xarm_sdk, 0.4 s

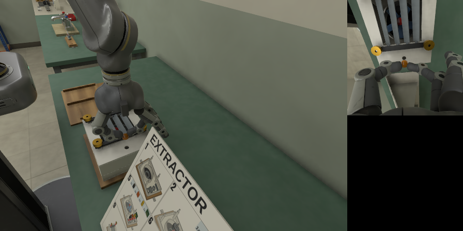R 328 -311 126, 0 1 -100, 97 -24 0, 10, tips 0 -19 158, 30 105 171, 0 14 160, -30 106 170. Base. Camera 195 -686 511, 49 61 -63, 80 -59 5
arm.set_servo_cartesian([328.3, -310.6, 125.9, 179.9, -0.3, 76.0])
arm.set_gripper_position(58)
arm.move_thumb(0.0, -19.4, 158.2)
arm.move_index(30.3, 105.5, 171.0)
arm.move_middle(0.0, 14.2, 159.9)
arm.move_ring(-30.3, 105.8, 170.5)
base.move(0.0, 0.0, 0.0)

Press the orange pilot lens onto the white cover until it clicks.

arm.set_servo_cartesian([325.2, -315.1, 96.8, 179.9, -0.2, 75.2])
arm.set_gripper_position(0)
arm.move_thumb(0.0, -17.4, 156.6)
arm.move_index(30.3, 105.5, 170.9)
arm.move_middle(0.0, 10.5, 158.3)
arm.move_ring(-30.3, 105.4, 170.6)
base.move(0.0, -0.1, 0.0)
